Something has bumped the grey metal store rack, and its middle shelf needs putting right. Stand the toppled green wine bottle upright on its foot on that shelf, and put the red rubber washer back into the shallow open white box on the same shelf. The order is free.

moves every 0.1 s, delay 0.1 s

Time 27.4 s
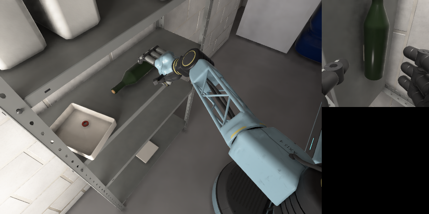C554 R488649410447560560452421537092t500441676i530556678m500557678r470556678e559584260

R487515523505509493500
R486515521505509493500e488501521
R485514520502507493500e486517519
R484514520500506491500e484527521
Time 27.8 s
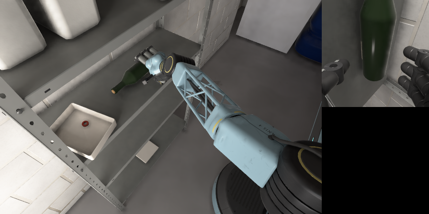C554 R482656420463561570449424539092t500441676i530556678m500557678r470556678e552585271

R484514518496504489500e484519526
R483513516493502488500e484507533
R486510513492501488500e485503534
R489509510491500488500e487504532
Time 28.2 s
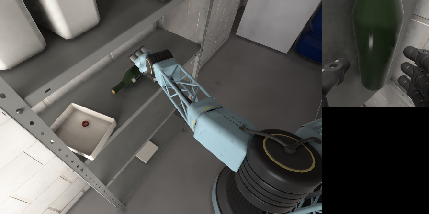C554 R476662427477571567439436547092t500441676i530556678m500557678r470557678e546591283

R491507507491500489500
R494505506492500491500
R495505505494500493500
R496504503496499495500
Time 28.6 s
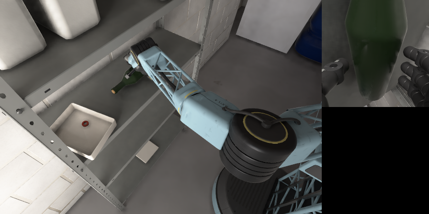C554 R473665430487580559432450553092t500442676i530556678m500557678r470557678e543591292

R497503502497499497500
R499502501t500499500
hold
hold
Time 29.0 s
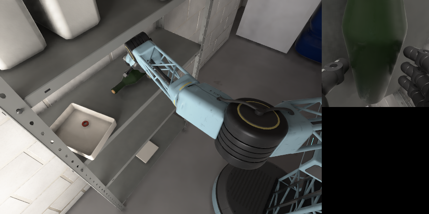C554 R472666431491583555429457555091t500442676i530556678m500557678r470557678e541591298

Ri500499500
R500503501t500503500i500496500m500496500r500496500
R500505502t500504500i500495500m500495500r500495500
R500507502t500505500i500495500r500495500
R500507502t500501500i500499500m500500499r500499500
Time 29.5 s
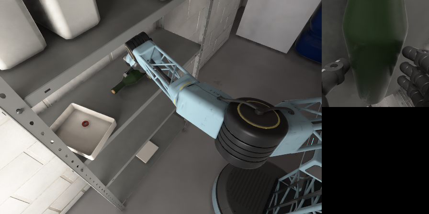C554 R472666431492583554429457555085t500445676i530553678m500553678r470553678e541591298

R500506501t500506500i500496500m500496500r500496500
R499506501501500501500t500515499i500491500m500491500r500491500
R499505501t500526496i500485499m500485499r500485499
Rt500528494i500485498m500485498r500485498
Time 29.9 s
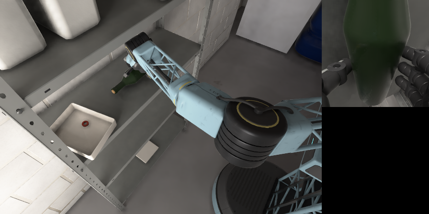C554 R472667431492584554429457556075t500451675i530548678m500549678r470549678e541591298

Rt500529493i500482497m500481497r500482497
Rr500481497
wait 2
R500501500r500482498
R501496499501500502500
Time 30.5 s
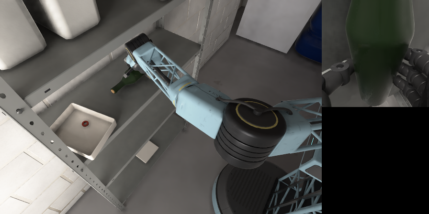C554 R472667431492583555429457555068t500455675i530544678m500546678r470546678e541592298

R502490498502500504500
R505487497502500508500e506488485
R507486496501500511500e508482483
R507489496500500509500
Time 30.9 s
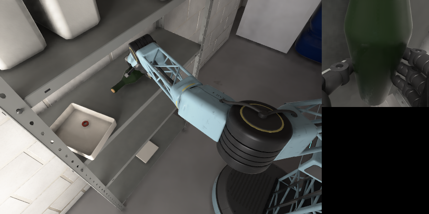C554 R473665430484581556433449554068t500453675i530543678m500545678r470544678e543588293

R503490497t500531493i500486498m500484498r500485498
R501493499
hold
hold
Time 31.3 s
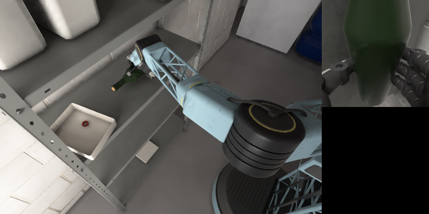C554 R474664430481580556435447554068t500453676i530542678m500544678r470544678e544585292

hold
R501495499
R502495499
hold
hold
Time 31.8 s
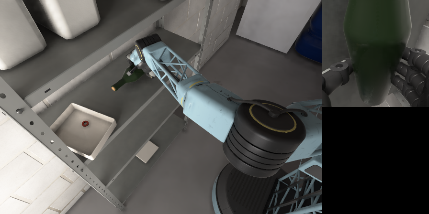C554 R474663430482580556435447554068t500453676i530542678m500544678r470543678e544585292

hold
R504489498497501508500
R508481497494501515500
R511475496491501518500e512446507
R510476496490502518500e513449511
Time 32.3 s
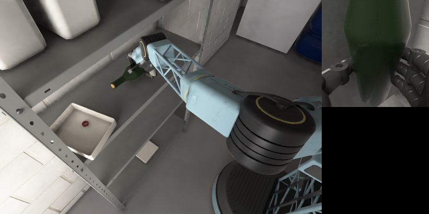C554 R475661429474580554441443557068t500453676i530542678m500544678r470543678e546577292

R507479497490502518500
R508480497490503518500
R509481499489503517500
R508483498489503516500e509474514
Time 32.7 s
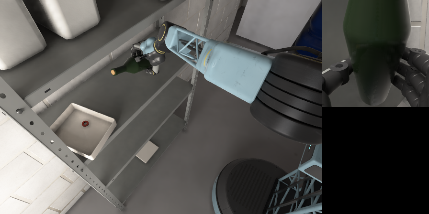C554 R478652427453577544461438568068t500453676i530542678m500544678r470543678e552553299

R506485498489504516500
R506487497488504516500
R506487498487504516500
R506490499487504515500
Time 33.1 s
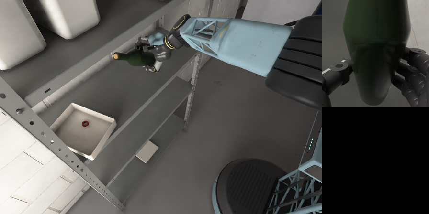C554 R479647426438570535479442579068t500453676i530542678m500544678r470543678e555546304

R505490499487504515500
R505492498487504515500
R506493499486504514500e501493518
R505495499486503514500e500495520
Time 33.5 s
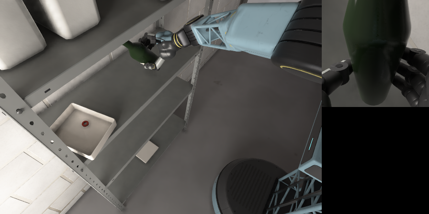C554 R481644426426561528496455589068t500453676i530542678m500544678r470543678e556542311

R504496499485503513500
R504497500485503513500
R504498501486502512500
R503500500487501511500
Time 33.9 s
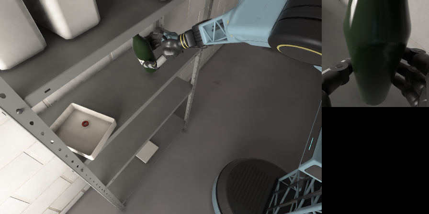C554 R482643425416551520508474596068t500453676i530542678m500544678r470543678e557540321

R502501500487500510500
R502501500488499509500
R502501501490499507500
R502501500492499506500
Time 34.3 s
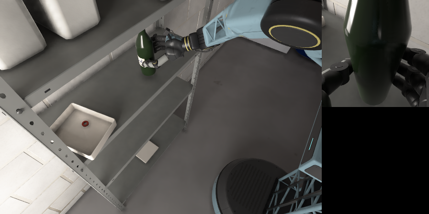C554 R482645426410541512510493599068t500453676i530542678m500544678r470544678e556540331

R502506499495500504500e495509510
R502511499497500502500
R501512500
R501508501
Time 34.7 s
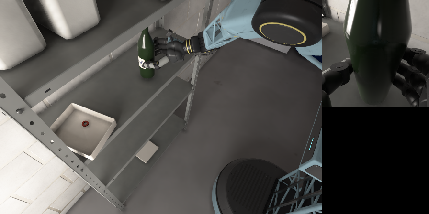C554 R482649425408538510510500599068t500453676i530542678m500544678r470544678e554544334

R502503500
hold
hold
hold
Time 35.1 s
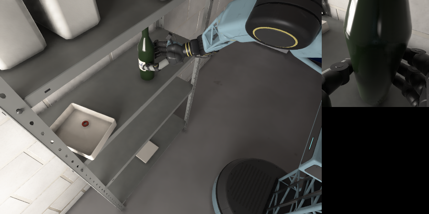C554 R482651425408538510510500599068t500453676i530542678m500544678r470544678e554545335

R502500500
R501502500
hold
hold
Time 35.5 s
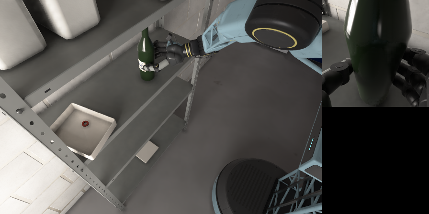C554 R482651425408538510510500599068t500453676i530542678m500544678r470544678e553545335

hold
R501502499t500516497i500493499m500492499r500493499
Rt500499500i500499500m500499500r500499500
Ri500501500m500501500r500501500
R501501500501500500500t500499500
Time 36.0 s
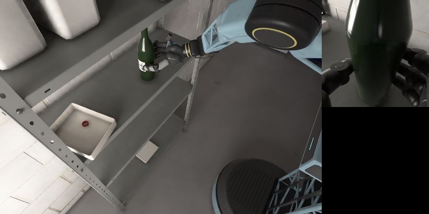C554 R482652425408538509510500599070t500452676i530544679m500545678r470545678e553546335

Rm500501500r500501500
Rt500499500i500501500r500501500
Rt500496500i500505500m500505500r500506500
Rt500491500i500511500m500508500r500508500
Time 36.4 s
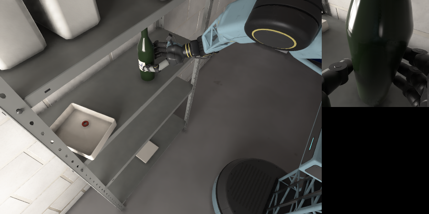C554 R482652425408538510510499599075t500450676i530546679m500548678r470547678e553546335

Rt500489500i500512500m500510500r500510500
Rt500489500i500511500m500510500r500511500
Rt500490500i500509500m500509500r500510500
Rt500494500
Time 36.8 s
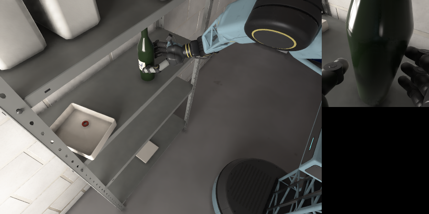C554 R482652425408538510510499599098t500438676i530560679m500560679r470560679e553546335

Ri500503499
R500500500
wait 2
R505498500t500497500i500502500m500503500r500503500
R513496499t500494500i500506500m500506500r500506500
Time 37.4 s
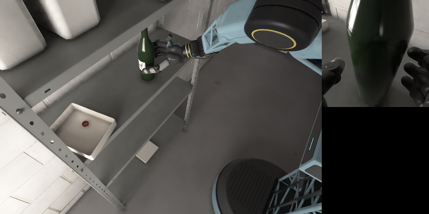C554 R482652425408538510510499599104t500435676i530563678m500562679r470562678e553546335

R523494498t500491500i500509500m500509500r500509500
R531492497t500492500i500508500m500508500r500508500e506490500
R540491497m500505499e508488501
R547489496e510484503
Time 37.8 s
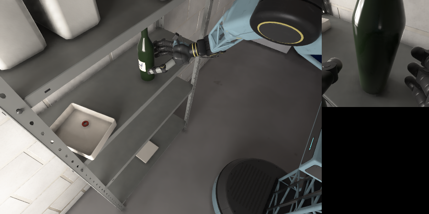C554 R493649424408538510511499599121t500427676i530572678m500572679r470572679e556541335

R549488496e511484505
R547489497e510485507
R540492497e509488508
R532493498e507491507
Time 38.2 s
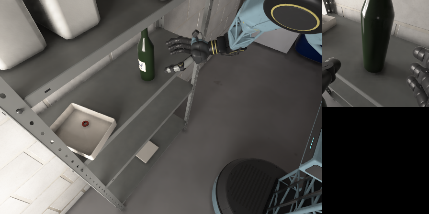C554 R510645422408538510511499599124t500426676i530572678m500573678r470573679e559536336

R521495499
R510498500
hold
hold
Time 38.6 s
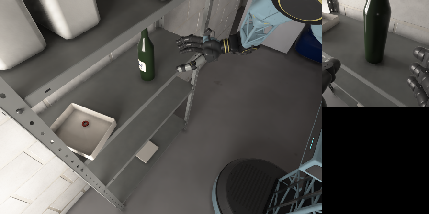C554 R519643421408538510510499599124t500425676i530572678m500573678r470573679e562533338

hold
hold
hold
hold
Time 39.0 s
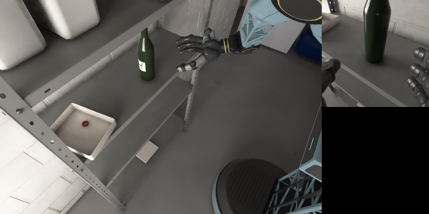C554 R519643422408538510510499599124t500425676i530572678m500573678r470573679e562533338

R500500500
hold
hold
R500500500
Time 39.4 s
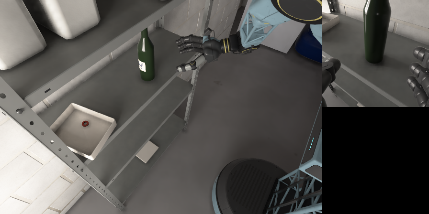C554 R519643422408538510510499599124t500425676i530572678m500573678r470573679e562533338

hold
hold
hold
R500500500
done
